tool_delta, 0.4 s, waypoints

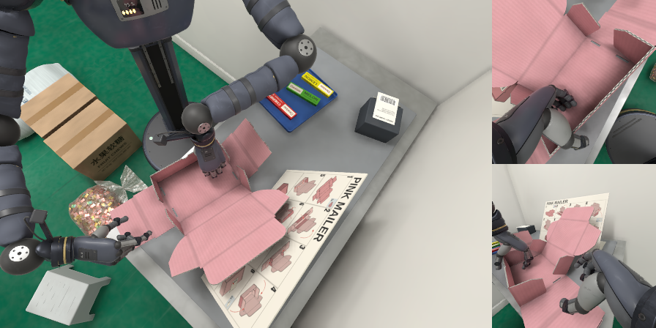R -247 677 64, 47 69 55, 86 -23 -45, 47, tips 15 4 123, 15 89 124, 6 43 75, -10 40 66, -21 39 60. L -83 728 281, -12 91 40, -34 -41 84, 65, tips 15 -1 124, 20 -80 125, 4 -84 125, -12 -83 122, -28 -85 109. Camera 1617, 6 94 34, 100 -7 0

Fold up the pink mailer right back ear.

R503533513481537536501t500501500i500500500m500500500r500500500l501500501 L499500514496499500505t500498501i501493501m500495501r500500500l500500500
